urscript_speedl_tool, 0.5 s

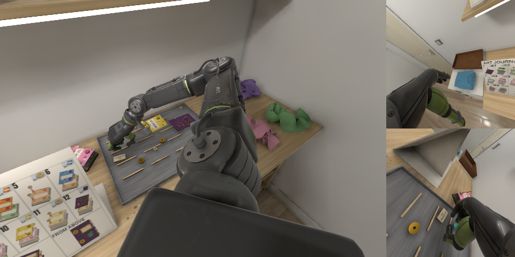R -285 552 446, -9 98 16, -86 0 -51, 9, tips 18 29 106, 18 64 108, 7 43 74, -10 40 66, -22 39 60. L -516 95 -174, 0 100 0, 97 0 -26, 96, tips 15 12 123, 21 -106 124, 4 -106 125, -13 -107 122, -28 -104 102. Base. Head -75 45. Camera 619, 0 70 71, 100 0 0

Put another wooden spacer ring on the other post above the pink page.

speedl(in_tool([0.049, -0.188, 0.047, -0.01, -0.20, -0.01]), a=5) # right
rq_move(230) # right
set_thumb([0.000, 0.000, 0.000]) # right
set_index([0.000, 0.000, 0.000]) # right
set_middle([0.000, 0.000, 0.000]) # right
set_ring([0.000, 0.000, 0.000]) # right
set_little([0.000, 0.000, 0.000]) # right
speedl(in_tool([0.000, 0.000, 0.000, 0.00, 0.00, 0.00]), a=5) # left
rq_move(0) # left
set_thumb([0.000, 0.000, 0.000]) # left
set_index([0.000, 0.000, 0.000]) # left
set_middle([0.000, 0.000, 0.000]) # left
set_ring([0.000, 0.000, 0.000]) # left
set_little([0.000, 0.000, 0.000]) # left
set_base([0.000, 0.000, 0.000])
set_head([0.00, 0.00])
